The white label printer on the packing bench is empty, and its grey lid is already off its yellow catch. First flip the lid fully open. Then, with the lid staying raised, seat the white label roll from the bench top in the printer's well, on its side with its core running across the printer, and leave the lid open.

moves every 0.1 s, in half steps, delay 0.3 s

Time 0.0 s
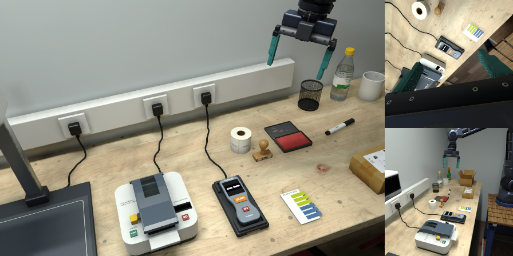C538 R554596426483598494588513455110e648505342

hold
R488506489503498500500
R469516472506494499500
R441530449510488497500
R419542431515480496500
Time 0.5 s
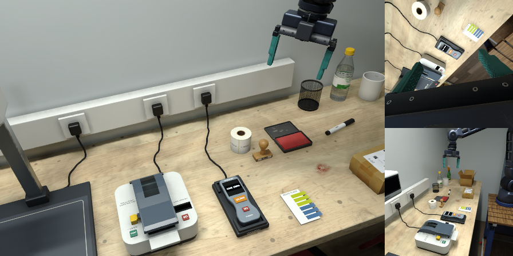C538 R554596426483598494588513455110e648505342

R401552415519476494500
R394554405522474494500
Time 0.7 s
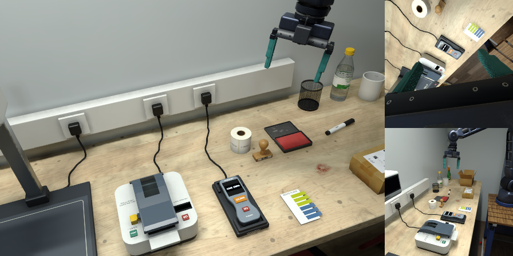C538 R551598423483598495589513456110e647505342

R388556403523472492500
R387558400522472494500
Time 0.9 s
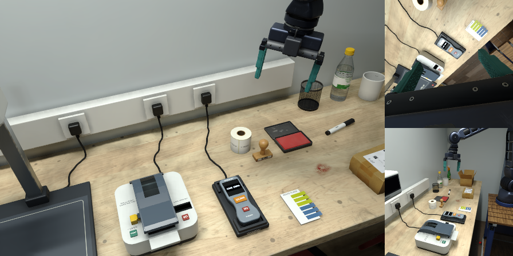C538 R544602417485599499592514463110e646506342

R386558401524472495500
R386558401524472495500
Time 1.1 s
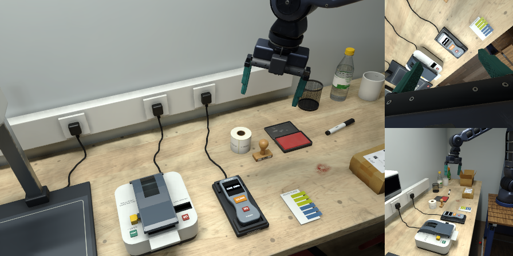C538 R534606409487599504595514471110e643506342

R386556401524472495500
R386558401522472494500
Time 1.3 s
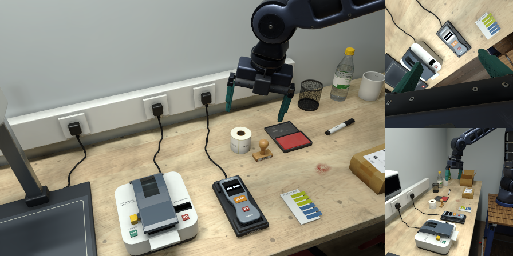C538 R525612400488599510597513480110e638507343

R387560404522472494500
R387564407522472494500
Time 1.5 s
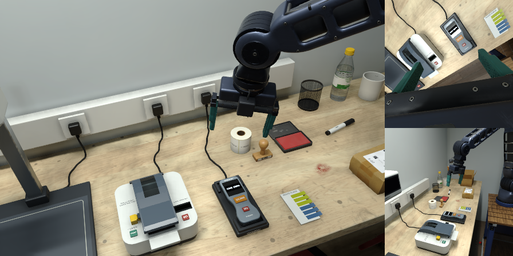C538 R515617392489598516599513489110e631508344

R386570411524472495500
R387576417524472495500
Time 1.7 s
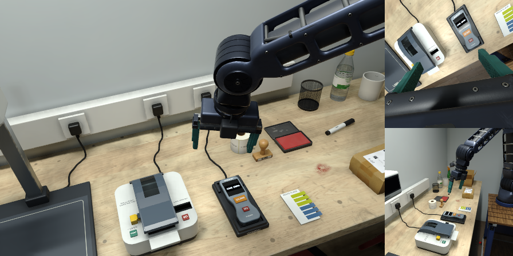C538 R505622383490597521599511498110e624510345

R392586428524472495500
R397596441522474494500
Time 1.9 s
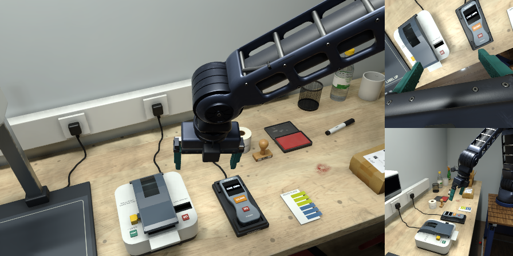C538 R498626377490596526599509505110e615513345

R416598466519476494500
R440590491515482496500
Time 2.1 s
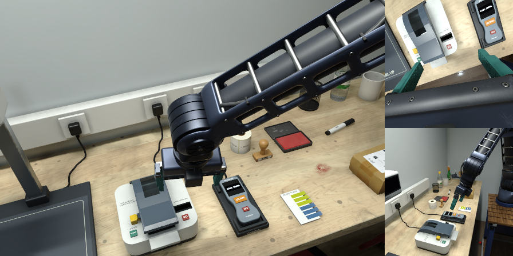C538 R485634368489594533598506516110e604517344

R466564505510488500500
R487536508
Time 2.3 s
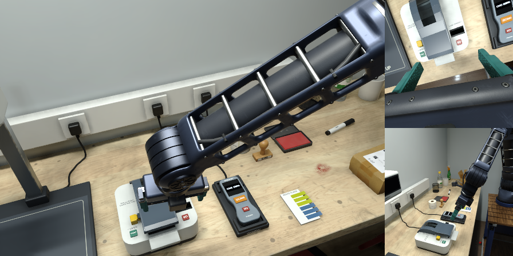C538 R477642363488592538597503524110e594522342

R496512502
hold
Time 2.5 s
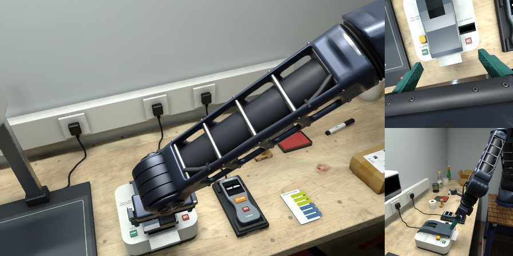C538 R472648362487590541596501529110e585527341

hold
hold
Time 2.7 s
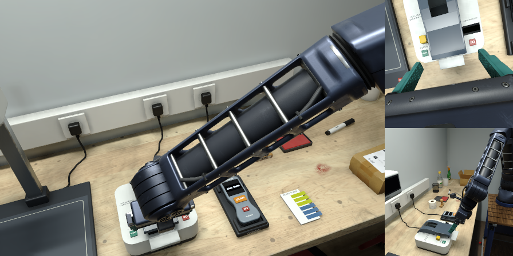C538 R470653363486590542595500531110e582529341

R500502503
R496516512
R492532521
R489548529
R487554531501500498492
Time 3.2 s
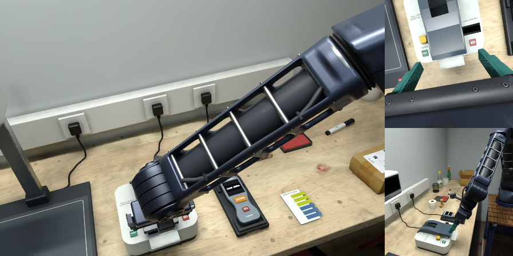C538 R470653363486590542595501531110e582529341

R489550529
R492540521
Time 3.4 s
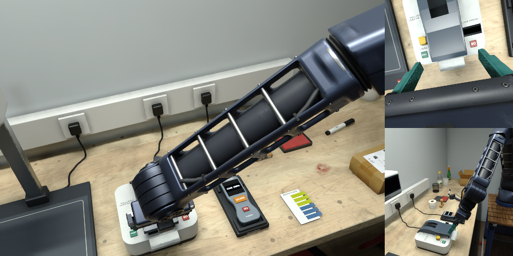C538 R470655365486590542595500531110e581531342

R495524514
R498512506
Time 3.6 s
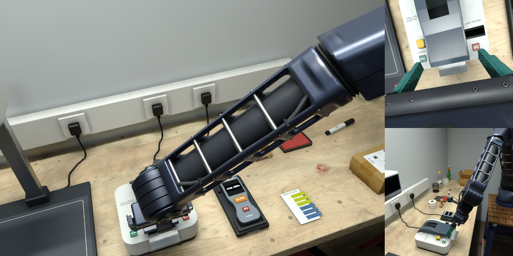C538 R469660368486590542595500531110e578533343

hold
R500502500
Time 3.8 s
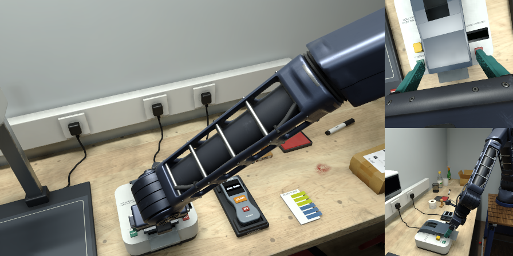C538 R468664370487589543595499531102e575535343

R500502500500500500481
hold
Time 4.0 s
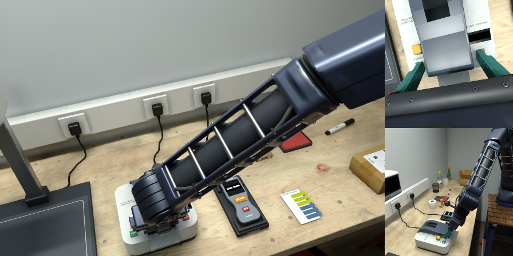C538 R468665370487589543595500531102e575536344

R500500500
hold
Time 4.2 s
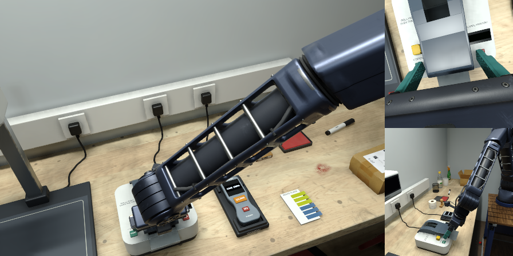C538 R468665371486589543595500531102e575536344

hold
hold
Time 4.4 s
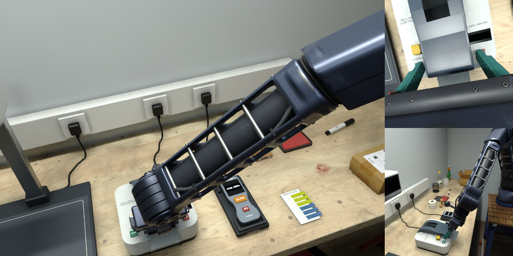C538 R468666371486589543595500531101e574536344

R500496500500500500497
R500480503
R498458506497500500500
R497430515
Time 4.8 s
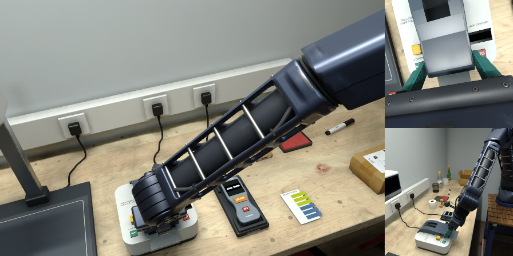C538 R468666371486589543595500531086e574536344

R493408527497502500507
R486394542
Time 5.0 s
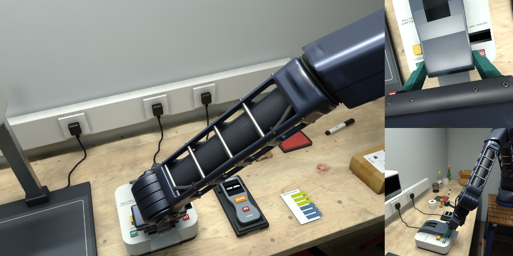C538 R468664371487590542595499531086e575536344

R482388559497502500506
R477392575497502500500
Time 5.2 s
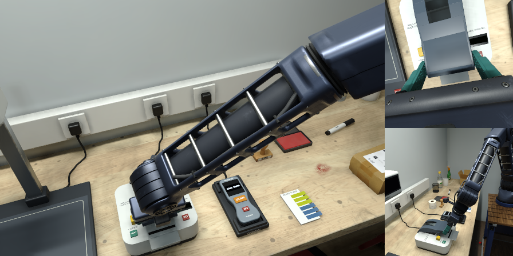C538 R467658372486590541595500531086e577534345

R472400589
R468416601498500499500
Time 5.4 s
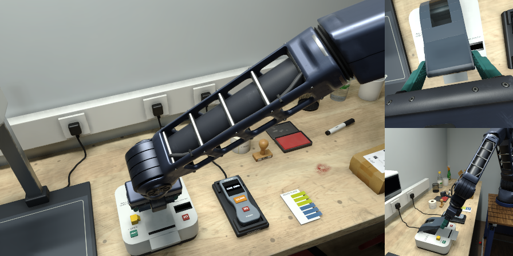C538 R466649376487591540595499532086e580532346

R465428611
R464448617500502500500
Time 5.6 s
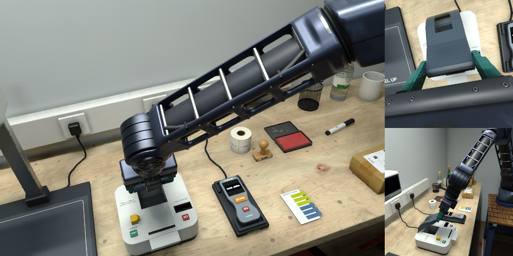C538 R464640382487591539595500531086e583530349

R464464620
R465482616
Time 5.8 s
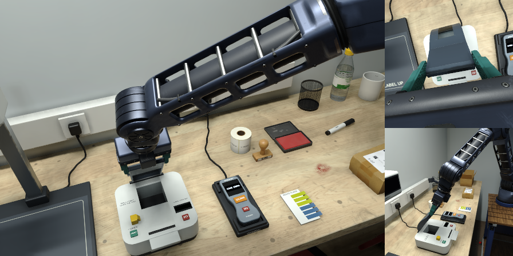C538 R461633391487592538595500532086e584530353

R467496605
R472508589
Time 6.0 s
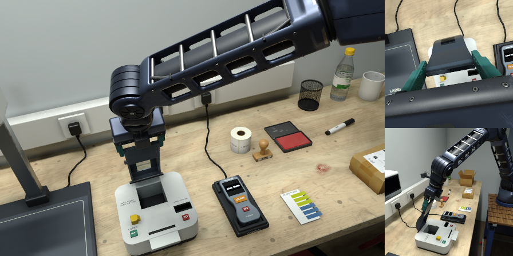C538 R459629398487592538595500532086e582532357

R481512570
R487514548500500500500
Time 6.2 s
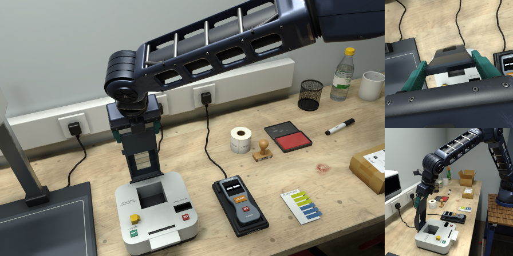C538 R455626410487592538595500531086e580535361

R493512530500500500524
hold
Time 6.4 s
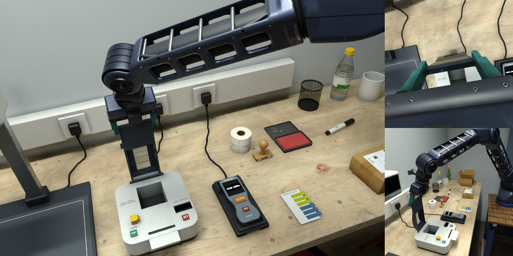C538 R452626418488592538595500531086e577539365

hold
hold
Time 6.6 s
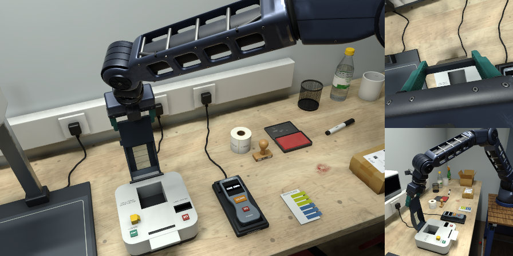C538 R451627421488592538595500531086e576541367

R500506503
hold
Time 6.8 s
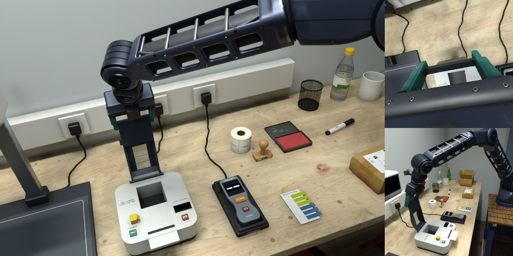C538 R451627422488592538595500531086e575542368

hold
hold
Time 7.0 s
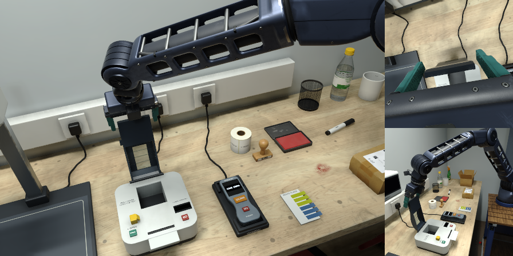C538 R451628423488592538595500530110e575542368

R500474500
R500444500e512490504
R500406500
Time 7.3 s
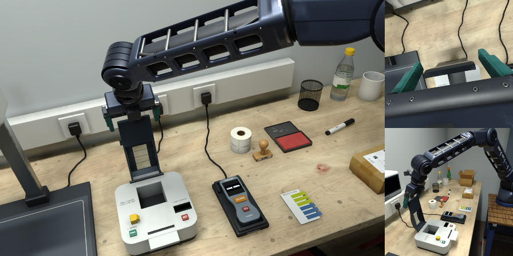C538 R451628423488592538595500531110e575542368

R506390502
R528400516498498499500
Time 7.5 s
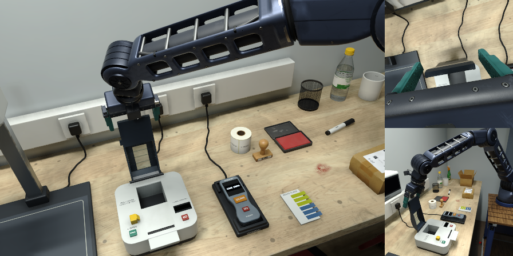C538 R451626423488592538595500531110e575542368

R558428533496494495500
R588484552488484486500
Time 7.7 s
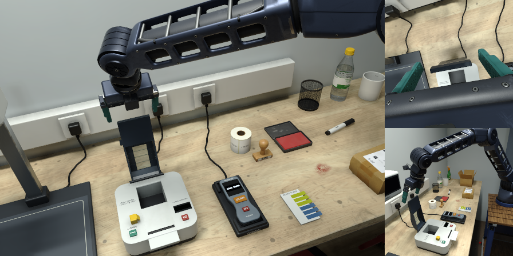C538 R451618423488592538595500531110e577541368

R605532560479472477500
R615566562471462469500
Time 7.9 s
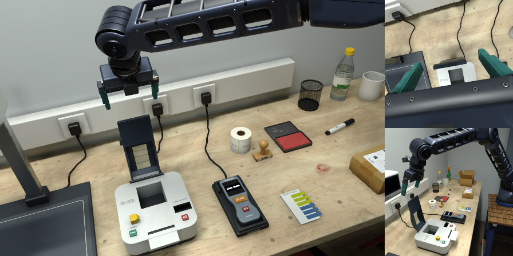C538 R453609424488592537595500531110e579538368

R617580561467456464500
R617582561466456462500
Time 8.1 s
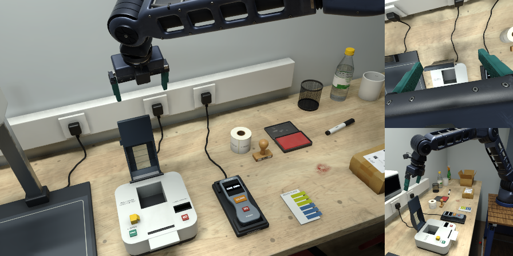C538 R461608429490594534593497536110e584535370

R617584561464454461500
R616584558464454461500
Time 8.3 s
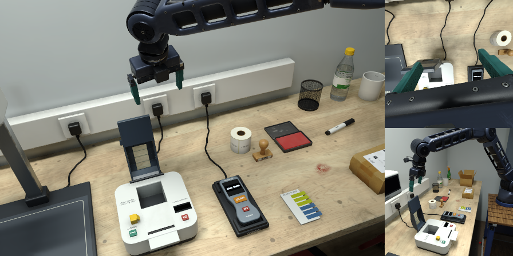C538 R469612433494596527589493544110e589534375

R616586558465454460500e513542584
R615588557465454460500
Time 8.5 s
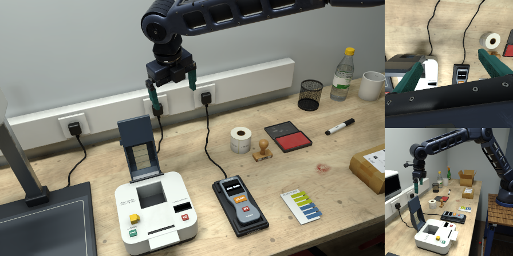C538 R481621439504599515579488560110e591536382

R613590559465456460500
R610594556464456461500
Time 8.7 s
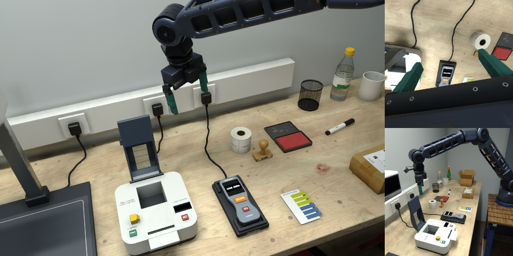C538 R491628445514599506568486572110e593538389

R608596552466456462500
R597600547469458465500
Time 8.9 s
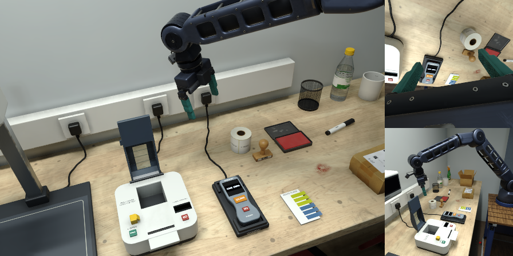C538 R501636450525597498556487582110e594542396

R586600538472462467500
R561594525481472476500
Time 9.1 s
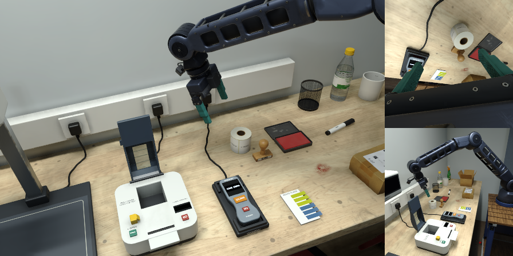C538 R508642453534594494547489588110e594547402

R541580512489484485500
R519550504495492494500
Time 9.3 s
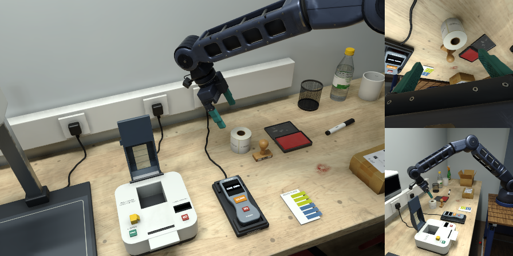C538 R519653458547588489531495595110e593552408

R509524502
R502506501
